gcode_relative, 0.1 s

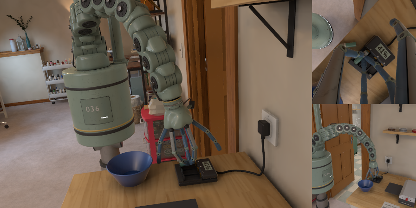R 469 330 39, 0 17 -99, 99 -14 -3, 5, tips 0 -11 190, 103 -34 189, 4 6 191, -5 7 191, -104 -34 189. Camera 1218 210 488, -95 4 -31, 8 99 -11

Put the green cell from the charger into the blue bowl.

G91 G1 X0.0 Y0.2 Z5.9 A0.7 B0.4 C0.0 S8.8
